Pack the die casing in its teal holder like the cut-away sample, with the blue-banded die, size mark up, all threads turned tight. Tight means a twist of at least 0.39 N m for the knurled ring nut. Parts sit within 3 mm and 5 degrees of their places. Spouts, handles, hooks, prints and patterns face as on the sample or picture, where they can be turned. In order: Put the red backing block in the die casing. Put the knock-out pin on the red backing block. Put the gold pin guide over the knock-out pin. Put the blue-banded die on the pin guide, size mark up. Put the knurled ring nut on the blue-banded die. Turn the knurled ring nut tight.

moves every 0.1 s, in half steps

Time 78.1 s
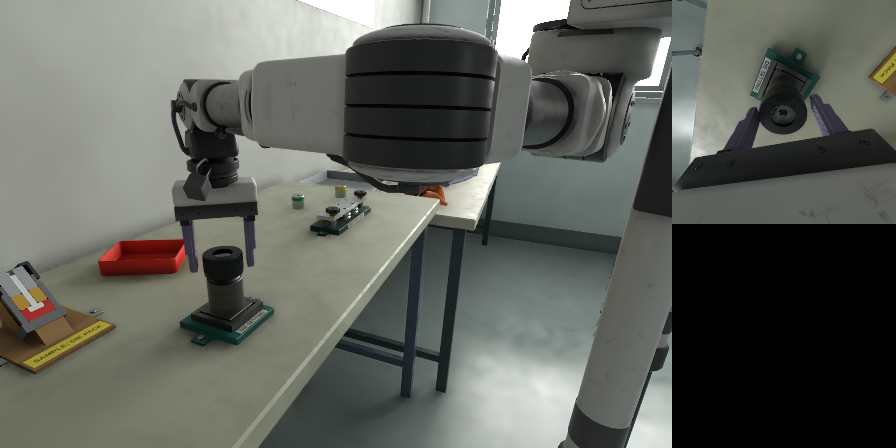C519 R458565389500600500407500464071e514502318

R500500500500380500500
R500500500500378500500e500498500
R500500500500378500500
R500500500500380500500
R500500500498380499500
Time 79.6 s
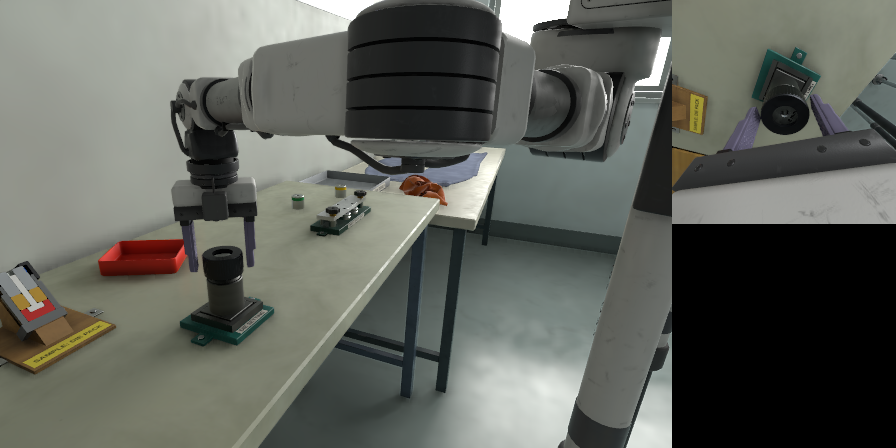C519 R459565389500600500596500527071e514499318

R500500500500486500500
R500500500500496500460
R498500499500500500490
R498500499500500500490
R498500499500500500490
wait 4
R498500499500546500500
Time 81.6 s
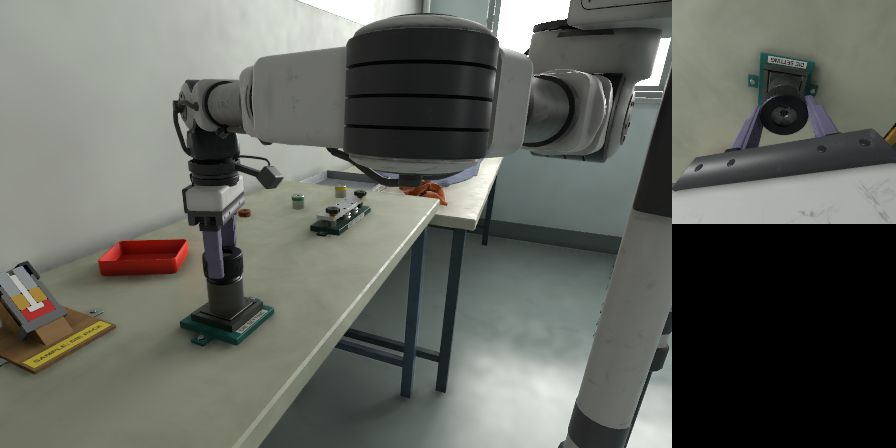C519 R459565389500600499485499401057e514501318

R497500501503622499500
R497500501503622499500
R497498501503622499500
R499498502503622499500
R499498502503622499500
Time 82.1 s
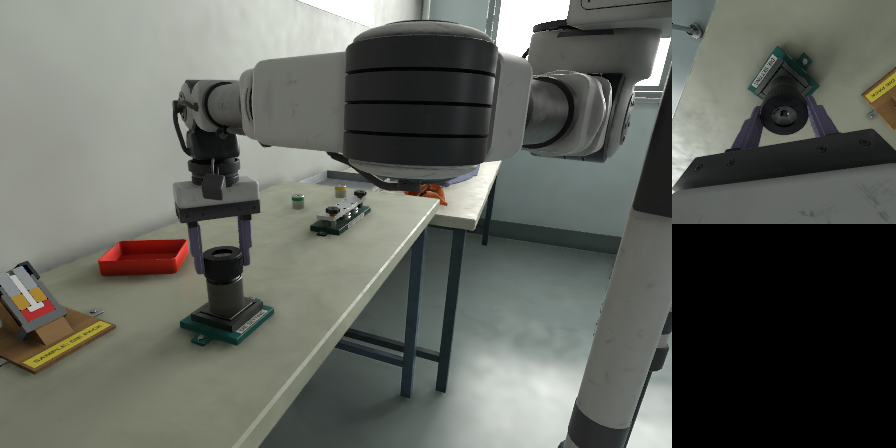C519 R459565389500600499407499463057e514502318

R499498502503622499500e501514498
R499498502503622499500
R499498502503622499500
R499498502501624498500
R499498502501622498500
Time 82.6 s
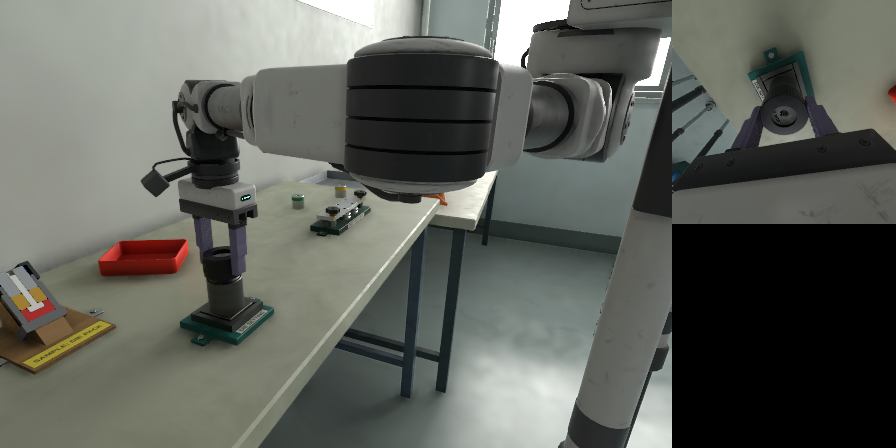C519 R459565389500600500422500562057e514504317

R500498500501622498500
R500498500500622500500
R500498500500622500500
R500498500500620500500
R500498500500620500500
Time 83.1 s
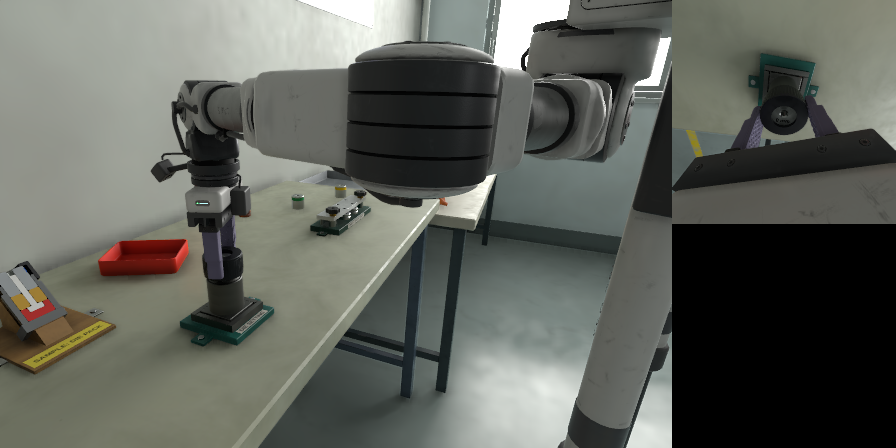C519 R459565389500600501514499599057e514505317

R500498500500620500500
R500498500498614499514
R500498500498582499500
R500498500500544500500e496506499
R500498500500516500500
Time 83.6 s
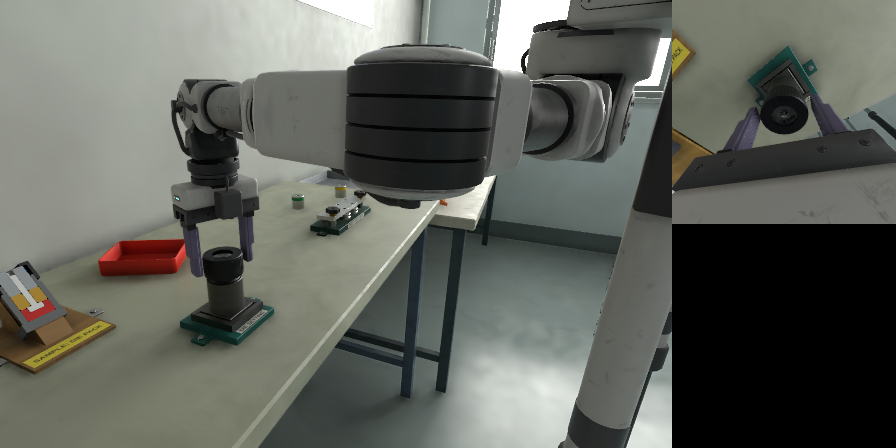C519 R459565389500600501575500566071e514505317

hold
hold
hold
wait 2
R500500500500454500500
R500500500498408499500
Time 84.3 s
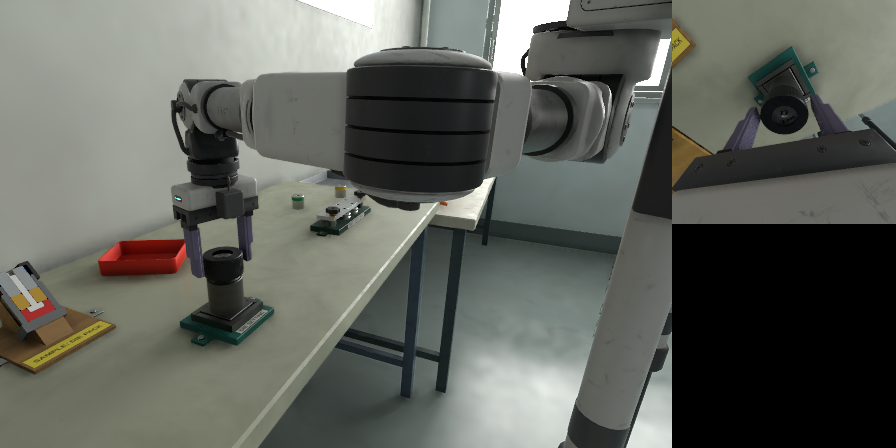C519 R459565389500600500561500579071e514505317

R500500500498382499500
R500500500500380500500e500502500
R500500500500380500500
R500500500500380500500
R500500500498378499500
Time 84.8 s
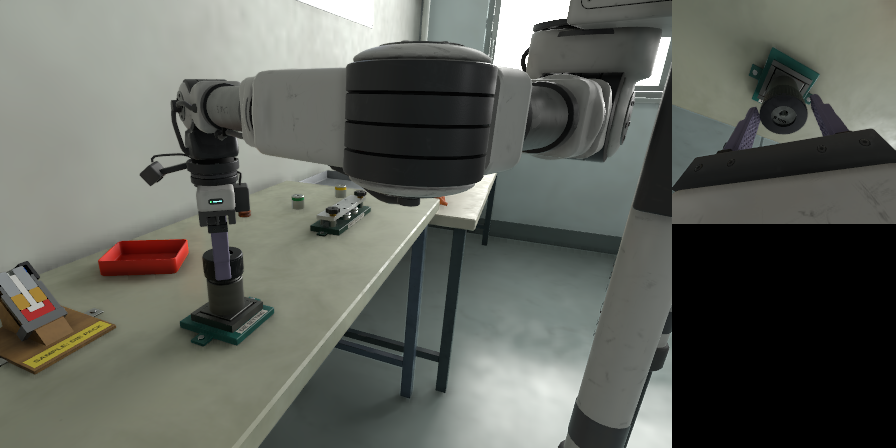C519 R459565389500600500463500593071e514505317

R500500500498378499500
R500500500500380500500e500502500
R500500500500380500500
R500500500500380500500
R500500500498378499500
